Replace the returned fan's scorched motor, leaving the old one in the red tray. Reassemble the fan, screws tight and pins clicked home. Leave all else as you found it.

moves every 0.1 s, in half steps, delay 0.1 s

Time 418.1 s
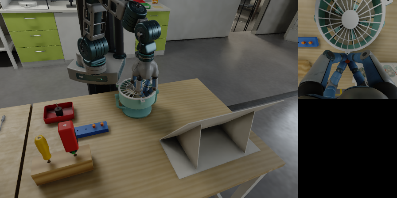C539 R504619406500600500591500459008t500487657i513500657m500514657r486500657e452531451

hold
Rt500511494i484500491m499482491r517500491
R498504500t500516491i477500485m499475485r524500486
R498510500t500517490i476500484m499474484r525500485
R498512500m499474483
R500512498m499475483
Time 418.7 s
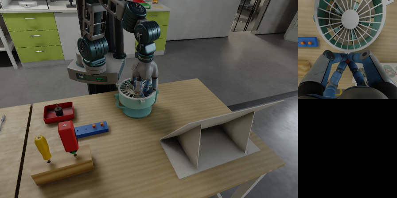C539 R504620406500600500591500459007t500487657i513500656m500514657r486500657e452531451

R500510498
R500510500
R500512500
R500512500
R498510500
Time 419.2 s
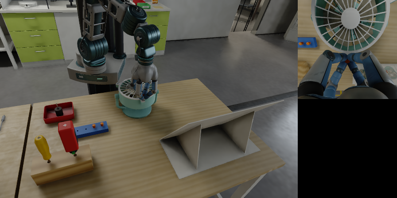C539 R504623406500600500591500459007t500487657i513500656m500514657r487500657e452532450

R498510500
R498512500m499475484r525500484
R500514500
R500514500
R498516500
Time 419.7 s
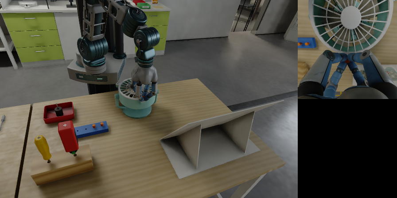C539 R504625406500600500591500459007t500487657i513500656m500514657r487500657e453532449

R498518500
R498516500
hold
hold
R500506500t500510494i485500491m500484491r516500491
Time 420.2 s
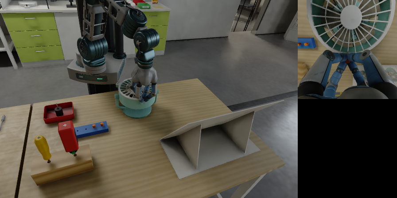C539 R504626406500600499591499459007t500488656i513500656m500514657r487500657e453532449

R500502500t500502499i497500499m500497499r503500499
R498500500t500498500i502500500m500502500r498500500
Rt500497500i504500500m500504500r496500500
Rt500496500i504500500m500504500r496500500
Rt500497500i503500500m500503500r497500500
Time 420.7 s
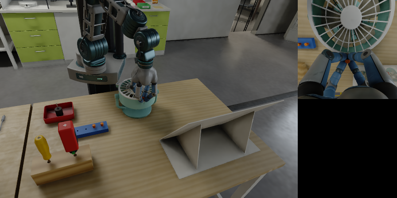C539 R504626406500600500591500459013t500485656i516500656m500517657r483500657e453532449

Rm500501500
Rt500498500i502500500
R500496500
R498472498
R487450496
R452456483t500499501i501500501m500501500r499500500
